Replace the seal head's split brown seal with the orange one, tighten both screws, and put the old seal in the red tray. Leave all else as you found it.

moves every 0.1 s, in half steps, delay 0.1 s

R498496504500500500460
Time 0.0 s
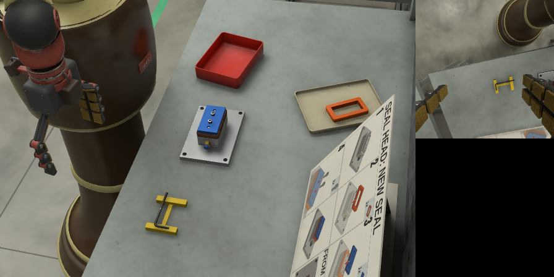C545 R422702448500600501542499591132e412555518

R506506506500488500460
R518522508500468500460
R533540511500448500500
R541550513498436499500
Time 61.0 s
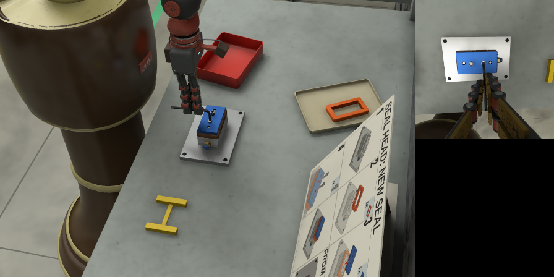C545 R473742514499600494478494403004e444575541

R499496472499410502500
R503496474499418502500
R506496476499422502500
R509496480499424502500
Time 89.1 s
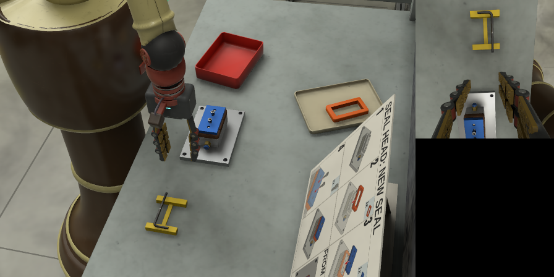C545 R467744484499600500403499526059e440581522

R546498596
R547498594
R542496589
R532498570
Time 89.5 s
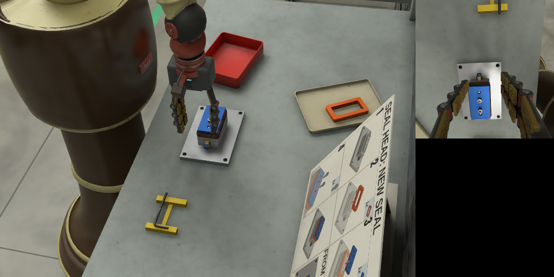C545 R477744504499600499403499525062e447579533

R521498548
R510498524
hold
hold
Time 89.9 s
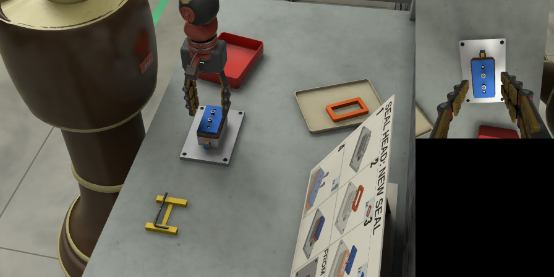C545 R482744515499600499403499525062e450578539

hold
R502514501501498498500
R504528502
R502530501501500498500
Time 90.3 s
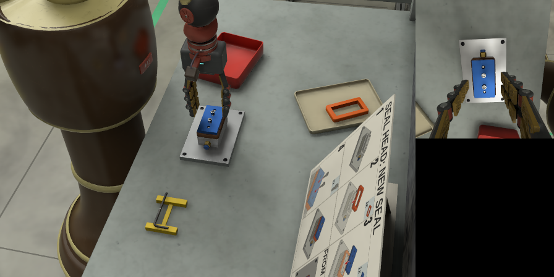C545 R482745515500600500403500525062e451579538

R500520500
R497508501
hold
hold
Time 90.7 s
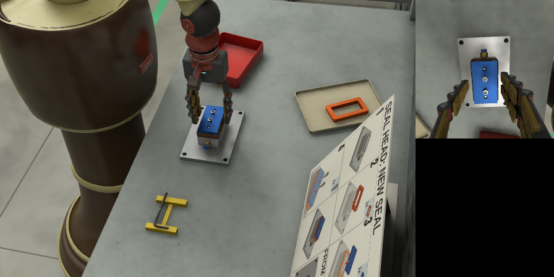C545 R483751515500600501403500525062e453583536

R498498499500500500476
hold
hold
hold
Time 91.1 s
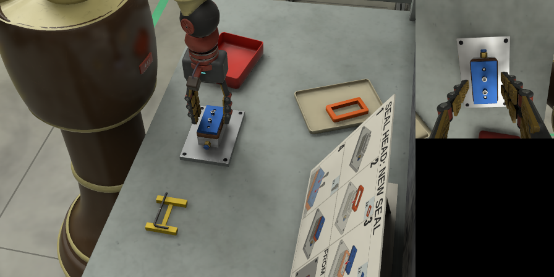C545 R482751515500600501403500525062e453583536

hold
hold
hold
hold
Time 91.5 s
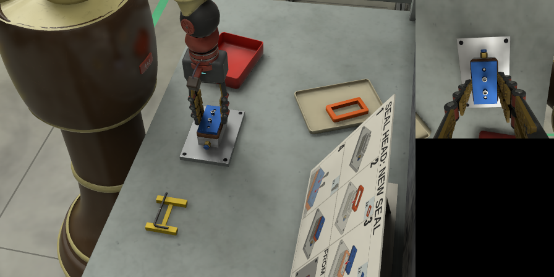C545 R482751515500600501403500525047e453583536

hold
hold
R497480501
R503464499
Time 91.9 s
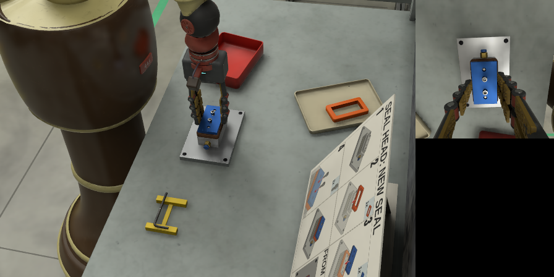C545 R482751515500600501403500525047e453583536

R534466491
R569478483
R590492477
R599504474
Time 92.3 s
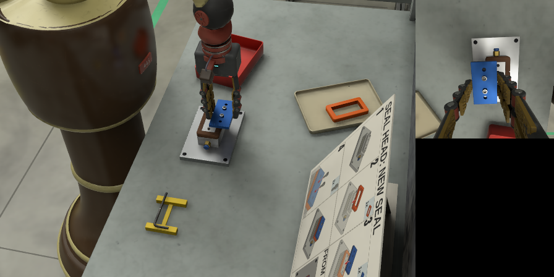C545 R492745513500600501403500525047e454580538

R590526477
R574546481
R540564490
R510572499
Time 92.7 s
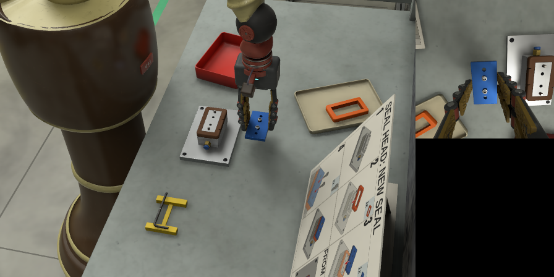C545 R511753508499600501403499525047e466590534

R496556503
R495532502499500497517
R496512498
R496502500
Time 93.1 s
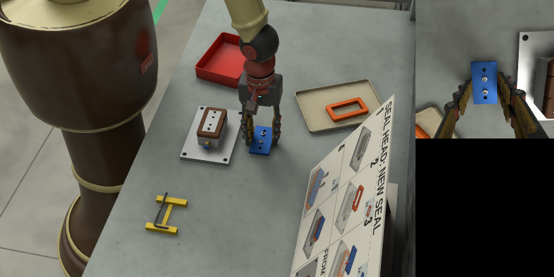C545 R512764508500600501403500525047e472600531

hold
hold
hold
hold
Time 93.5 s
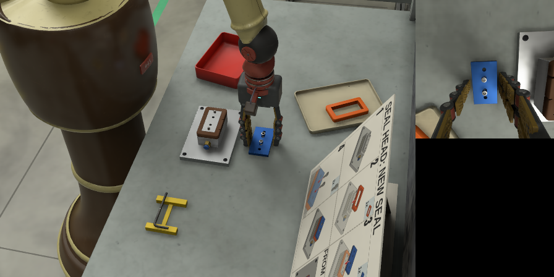C545 R512764508500600501403500525056e472600531

hold
hold
hold
R497470501
R492440502500500500505
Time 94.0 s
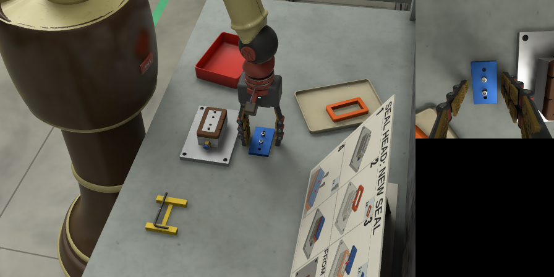C545 R511764508500600501403500525064e472600531

R479420505
R458420509
R434442516
R415470522500500500505
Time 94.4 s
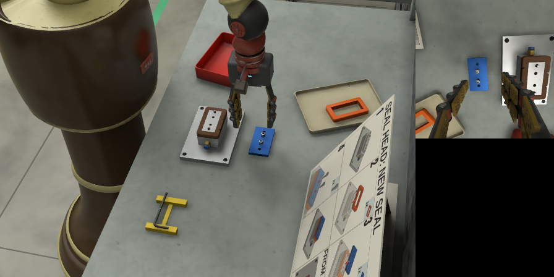C545 R506748509501600500403501525064e464588535

R407490524499500502504
R411498522501500503497
R431502517
R453504511
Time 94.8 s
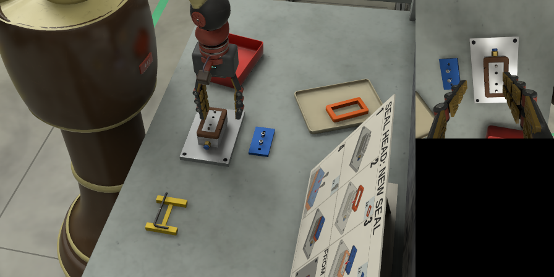C545 R487746514501600500403501525069e454580537

R477502505
R492500502
hold
hold
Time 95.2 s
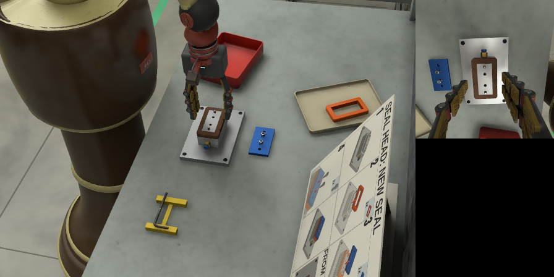C545 R483747515500600501403500525066e452580537

hold
hold
R497514501
R497528501
R497530501
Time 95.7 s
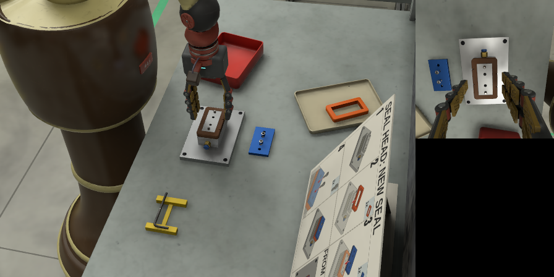C545 R483748515500600501403500525066e453581537

R497520501498500499500
R497508501
hold
hold
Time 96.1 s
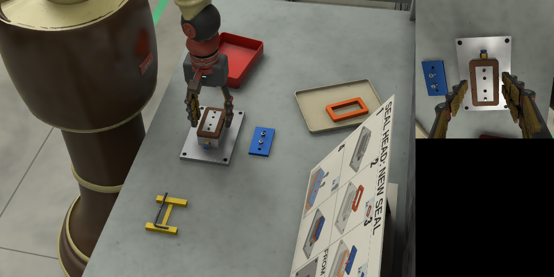C545 R482754515500600500403500525066e455585535

R497496501500500500479
hold
hold
hold
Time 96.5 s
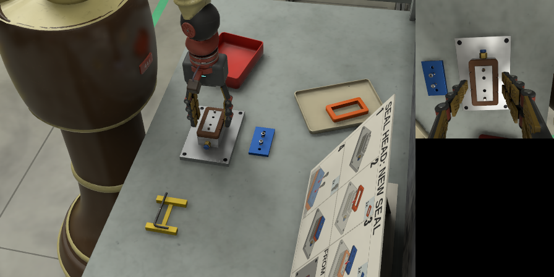C545 R482753515500600500403500525066e455585535

hold
hold
hold
hold
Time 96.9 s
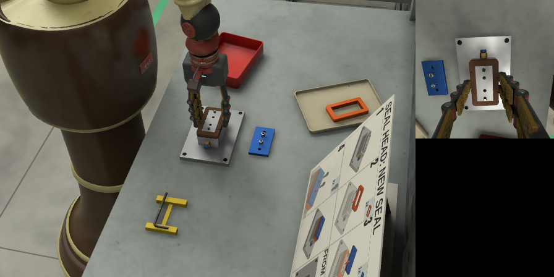C545 R482753515500600500403500525053e455585535

hold
hold
R498498499500500500490
hold
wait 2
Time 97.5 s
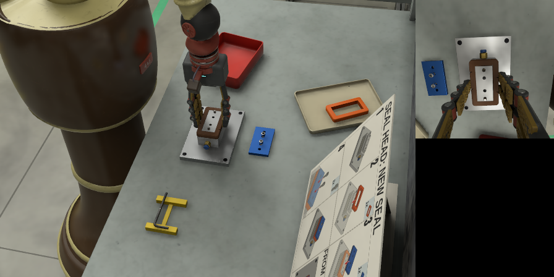C545 R482753515500600500403500525053e455585535

hold
hold
R499470506
R500444516500502500500
R506446551500504500500
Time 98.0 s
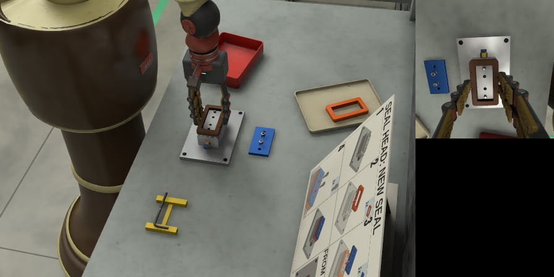C545 R482750516500600500403500525053e454583536

R516466587500508500500
R521486603502510501500
R522496606503510499500
R520498605503510499500
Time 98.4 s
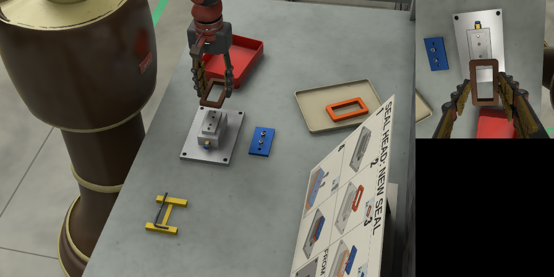C545 R486744534500600499405500531053e453576548

R518498604504510497500
R518498604504510497500
R518498605503510499500
R520496605504508500500
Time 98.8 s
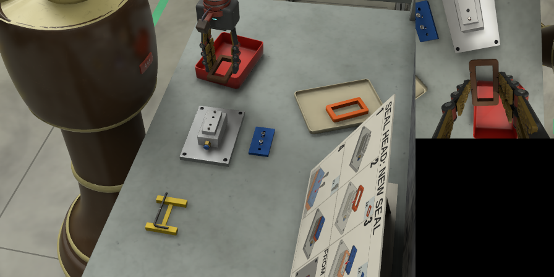C545 R491744556501600499408501538053e457575561

R519498602504508500500
R515508593503510499500
R512516577503508499500
R508524552
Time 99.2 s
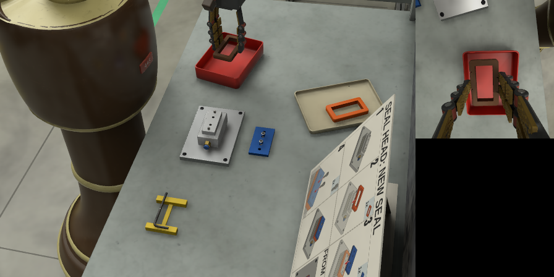C545 R495745577500600498411501545053e460576575

R503528527504502500500
R500518509503502499500
hold
hold
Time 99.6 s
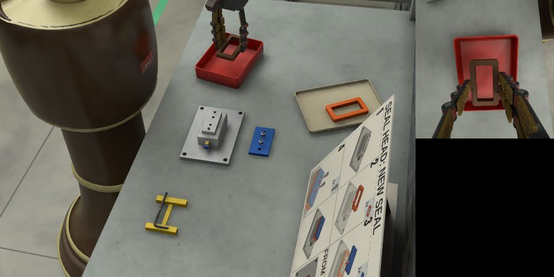C545 R496750582500600500411500546053e464581579

hold
R491518500
R487540499
R488550498
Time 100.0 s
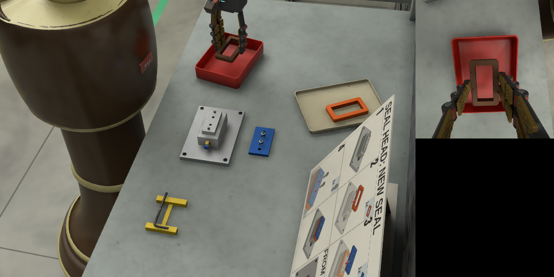C545 R495753582500600500411500546053e465582579

R494546499
R496534500
R496518498501500498515
R496506498501500498508
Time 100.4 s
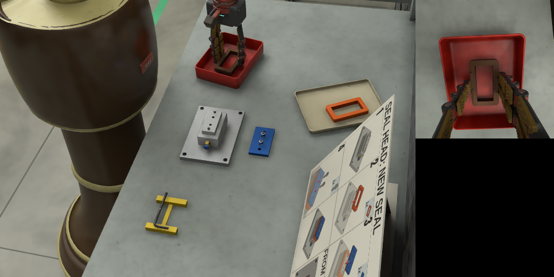C545 R494762582500600500411500546053e471590580

hold
hold
hold
hold
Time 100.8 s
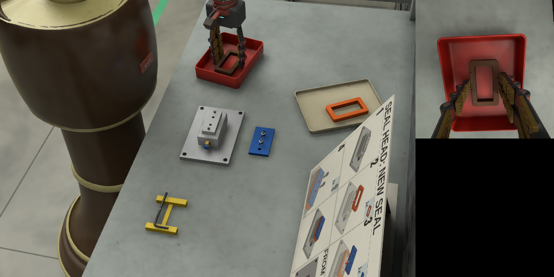C545 R494763582500600500411500546059e472591580

hold
hold
R497464501
R499432497
R518416485500506500506
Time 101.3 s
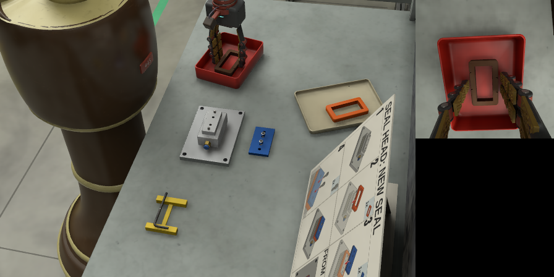C545 R494761582500600500411500546061e470589579

R536420467499514502500
R564444450499522502500
R581474440500526500500
R588492434500530500505
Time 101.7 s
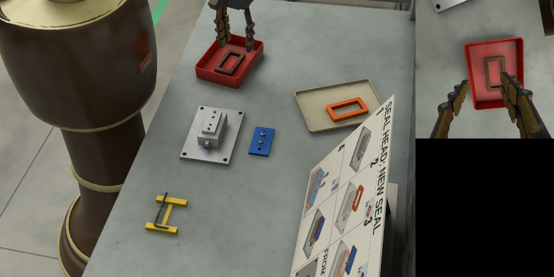C545 R502745576501600500416501554061e464578575

R587494433500530500500
R584494434498530499496
R582494433498530499500
R584494434498530499500
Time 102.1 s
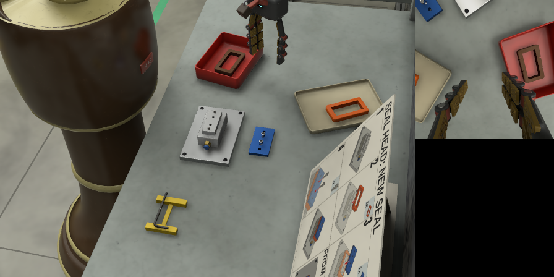C545 R522745562500600501430499572066e472583566

R586494435498530499500
R586496435499528497500
R584496434499528497500
R584496434498530499500
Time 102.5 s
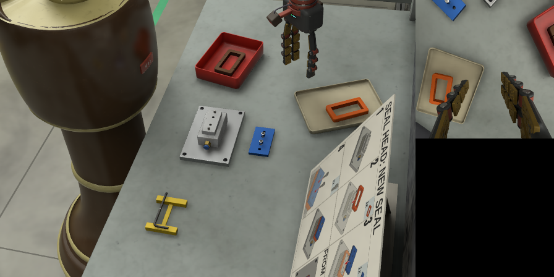C545 R541745548500600501448499585063e481589559

R583500436498530499500
R577518442499526497500
R564536450499522497500
R537544470499514497500
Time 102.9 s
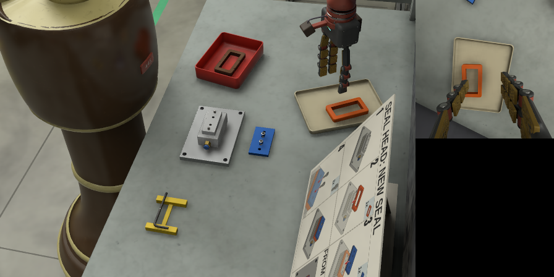C545 R560747534499600501468499595063e490600551

R514540487
R499522497
R495504502499500497500
hold
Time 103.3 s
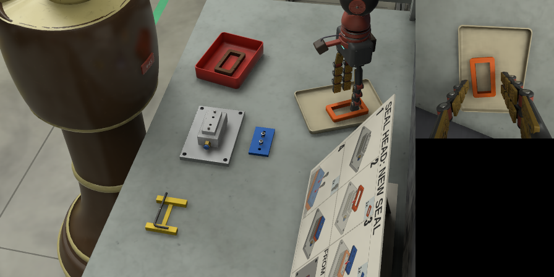C545 R565756530500600500474500596063e494609549

hold
R500518496500498500500
R502536492500496500500
R498538495
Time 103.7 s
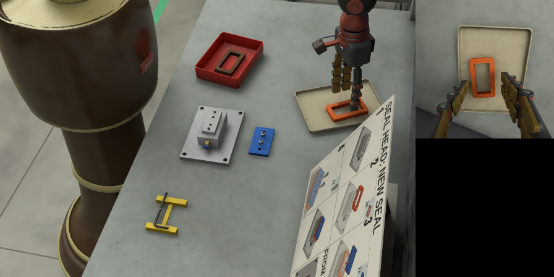C545 R565757530500600500473500596063e495610549

R499524497
R496510500
hold
hold
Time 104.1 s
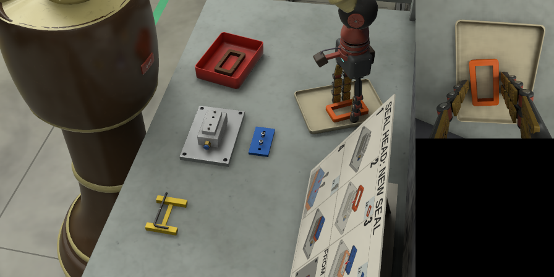C545 R566764530500600500472500596063e497615548

R496496498500500500481
R498498499
Re489526503
hold
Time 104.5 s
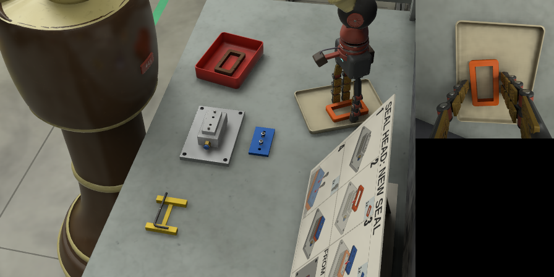C545 R566763529500600500472500596063e497615548

hold
hold
hold
hold
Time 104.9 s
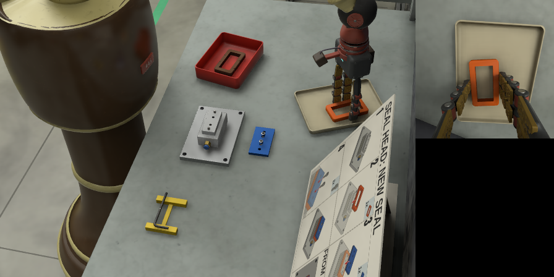C545 R566763530500600500472500596053e496616548

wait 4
R496496498
hold
hold
R498496499
hold
R496490498
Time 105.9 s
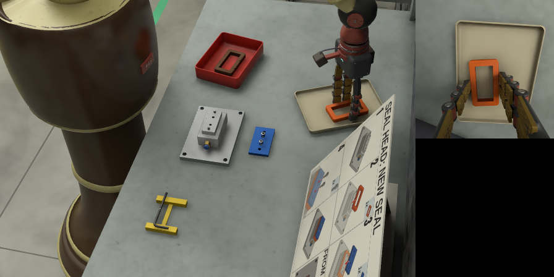C545 R566763529500600500472500596053e496616548

R494464499500498500500
R488434498500496500500
R466414495500490500500
R441416491500482500500
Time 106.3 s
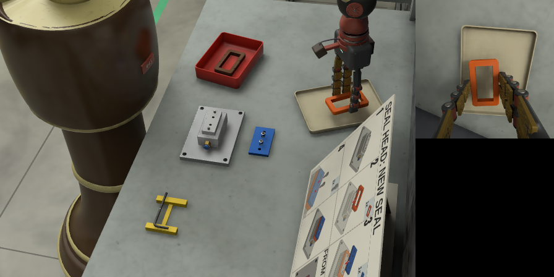C545 R565757529500600500471500596053e493610548

R416444486500472500500
R399474481501464503500
R390494481501462503500
R390498481499460502500
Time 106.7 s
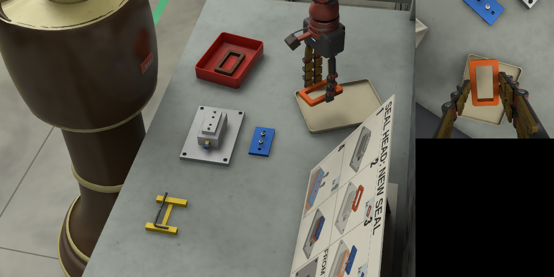C545 R545744526501600500449500586053e482595547

R387500481499460502500
R387498481499462502500
R387496481499462502500
R388498480499462502500
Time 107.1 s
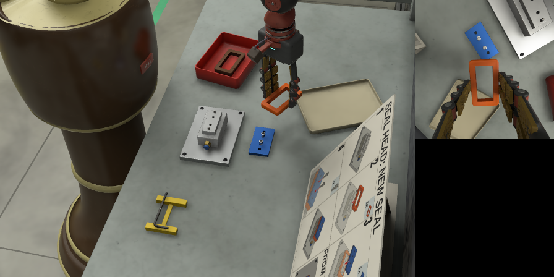C545 R522745522502600500426501567053e470587545

R388498480498462504500
R390500481498462504500
R391500482499462502500
R396502482501464503500
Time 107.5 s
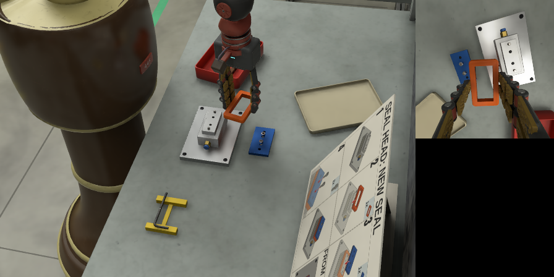C545 R498745518501600500410501543053e459581541

R424504485499474502500
R454510493499484502500
R477510496499492502500
R487506499499496502500
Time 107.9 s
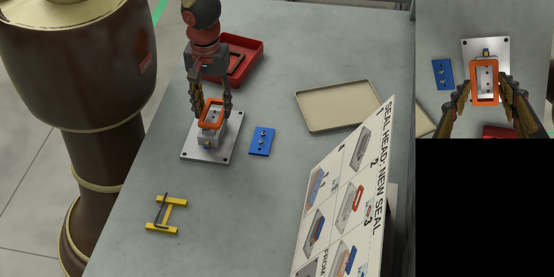C545 R483746515501600500404501526053e452579538

hold
hold
hold
hold
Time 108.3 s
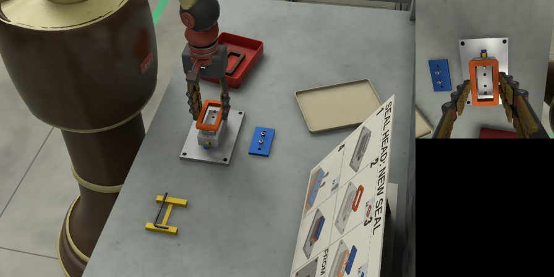C545 R482747515500600500403500525053e452580537

R494502499503500490500
R490506497504500484500
R490508497504500484500
R494506499502500488500
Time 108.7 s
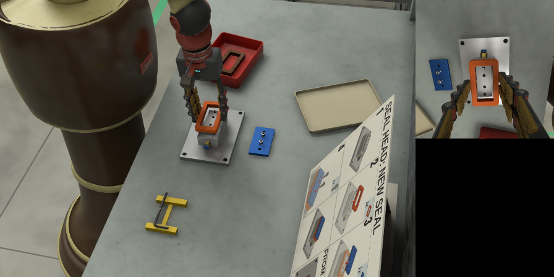C545 R482749515507600502404507526053e449581536

R497506501
R501504503
R504502502
R505502503499498502500
